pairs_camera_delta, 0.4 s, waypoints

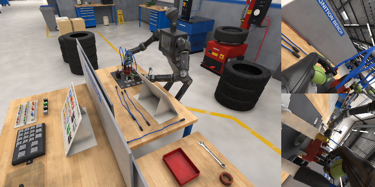R -164 -330 1674, -61 58 -55, 79 33 -53, 8, tips 15 35 124, 23 58 126, 8 57 125, -10 43 56, -22 42 51. L -86 -209 1557, -67 -44 60, 74 -36 56, 10, tips 15 -34 124, 24 -58 125, 6 -59 125, -10 -43 56, -22 -42 51. Base. Camera 1708, 0 -81 -59

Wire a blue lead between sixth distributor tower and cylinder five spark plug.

R: position x=-2 y=+5 z=+6 rotation rx=+0.4 ry=-0.1 rz=+0.1 grip=-8 thumb thumb_x=+6 thumb_y=+37 thumb_z=-19 index index_x=-4 index_y=-20 index_z=-9 middle middle_x=-3 middle_y=-18 middle_z=-10 ring ring_x=+0 ring_y=+0 ring_z=+0 little little_x=+0 little_y=+0 little_z=+0 | L: position x=+0 y=+2 z=+2 rotation rx=+0.0 ry=+0.2 rz=-0.2 grip=-10 thumb thumb_x=+0 thumb_y=-18 thumb_z=-7 index index_x=-2 index_y=+11 index_z=-4 middle middle_x=-1 middle_y=+10 middle_z=-4 ring ring_x=+0 ring_y=+0 ring_z=+0 little little_x=+0 little_y=+0 little_z=+0 | base forward=+0 left=+0 turn_left=+0.0
